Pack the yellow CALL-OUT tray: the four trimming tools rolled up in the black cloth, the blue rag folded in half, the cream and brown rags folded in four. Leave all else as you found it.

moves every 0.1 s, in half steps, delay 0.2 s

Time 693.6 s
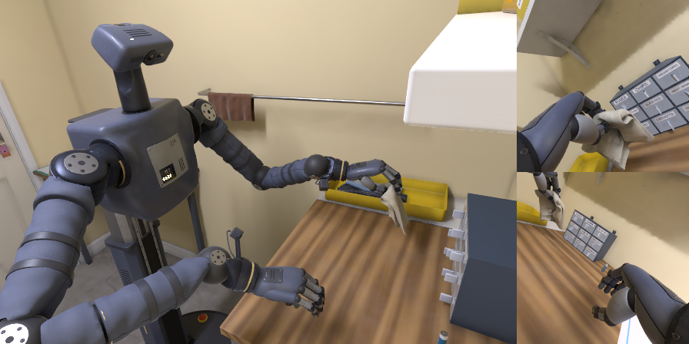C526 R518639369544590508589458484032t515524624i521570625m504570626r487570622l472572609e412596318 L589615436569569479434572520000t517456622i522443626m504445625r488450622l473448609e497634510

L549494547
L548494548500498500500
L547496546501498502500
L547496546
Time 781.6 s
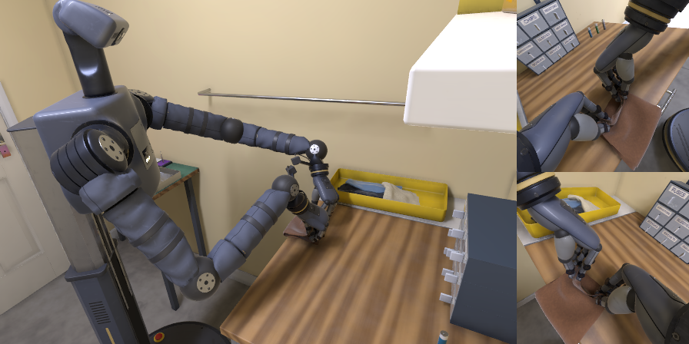C526 R532651446486594531598517495000t515541625i522552626m505551626r487547621l473549609e460626377 L539651464467594497446484583000t514457625i523446627m503449626r487453622l473451609e472589517

hold
Rt504530486 Lt504470486i496521491m501509495
R503500495t503523490i498486494m499494496r500503501l499502500 L502502501t503478491i497515494m501506497r500497500l500498500
R505500497t501509496i499495498m499499498r500505501l499505500 L504502501t502491496i498507497m501501498r500495500l499495500
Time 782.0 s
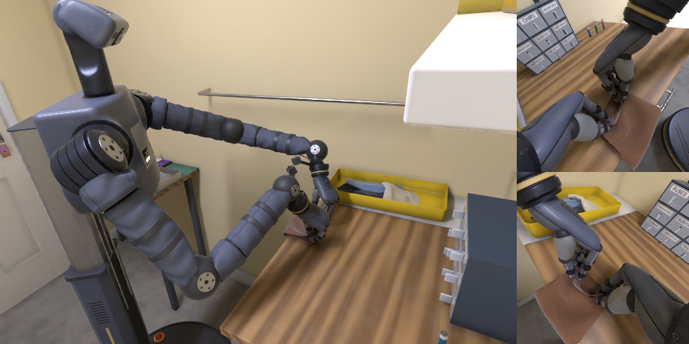C526 R532651446486594531598517495000t515541625i522552626m505551626r487547621l473549609e460626377 L539651464466594497446484583000t514457625i523446627m503449626r487453622l473451609e473588516

R505500497t501494499i500508500m499507499r500508500l499511501 L504500499t501507499i499494499m501493499r500491500l499490500
R506500498t501497500i500501499m500503500l500505500 L503500497t501503499i498501498m501498499r500495500l500495500
R506500498t501489500i500510499m500510500r500508499l500509500 L503500495t501512500i498493498m501490500r501492499l500493500
R504500501t500495500i500503499m500504500r500506500l501504499 L502500493t500506500i499496499m500496500r500494500l501495500
